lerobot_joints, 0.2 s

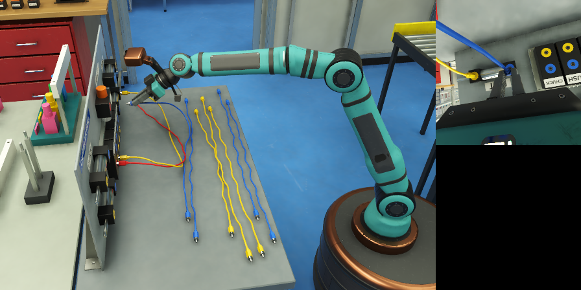R joints 5 24 75 33 32 -41, 1071 -30 990, 79 22 -57, -26 96 0, 14. Camera 617 1256 1803, 9 -79 -61, -99 -11 0
{"j1.pos": 5.4, "j2.pos": 24.2, "j3.pos": 74.7, "j4.pos": 33.1, "j5.pos": 32.0, "j6.pos": -41.2, "grip.pos": 13}

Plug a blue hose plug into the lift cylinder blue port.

{"j1.pos": 5.0, "j2.pos": 26.2, "j3.pos": 73.1, "j4.pos": 32.9, "j5.pos": 31.4, "j6.pos": -40.9, "grip.pos": 0}
